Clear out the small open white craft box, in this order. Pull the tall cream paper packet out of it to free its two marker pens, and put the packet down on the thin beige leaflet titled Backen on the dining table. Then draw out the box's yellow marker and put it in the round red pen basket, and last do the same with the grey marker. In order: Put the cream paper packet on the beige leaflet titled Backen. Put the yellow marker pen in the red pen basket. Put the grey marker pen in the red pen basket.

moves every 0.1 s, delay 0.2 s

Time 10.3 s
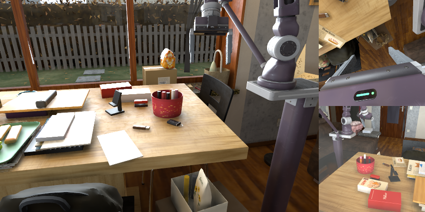C522 R545536434495590456600501492110e596441445

hold
R498504496
R495510491500499501500
R486517483501495505500
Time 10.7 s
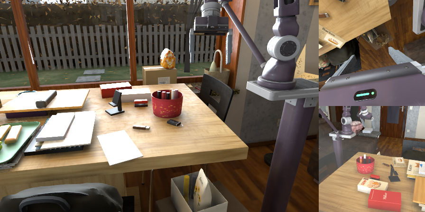C522 R545536434495590456600501492110e596441445

R473523476501491510500
R463525470502486514500
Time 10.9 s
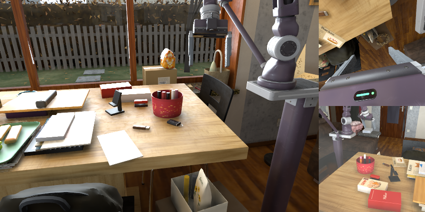C522 R543539431495590456600503494110e594441445

R456526466504482518500
R457528463506480520500
